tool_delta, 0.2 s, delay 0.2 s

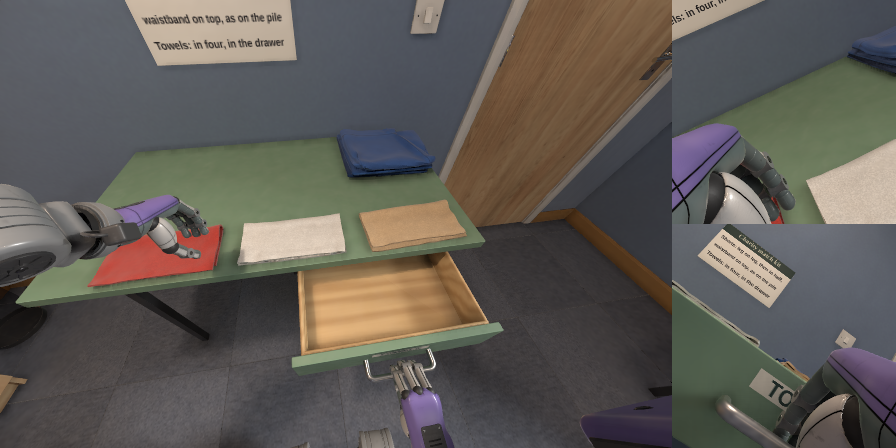R 125 551 70, -11 67 73, -10 -74 66, 3, tips 15 40 124, 20 57 125, 4 57 126, -13 60 121. L -254 327 246, 20 97 12, 15 9 -98, 33, tips 15 -23 124, 21 -70 125, 4 -71 125, -13 -71 122. Base. Head -9 49. Camera 1245, 0 75 66, 100 0 0

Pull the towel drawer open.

R500489485500500501497t502524489i500487495m500491495r500497499 L500500500500500500501t500501500i500499500r500500499 B500500500
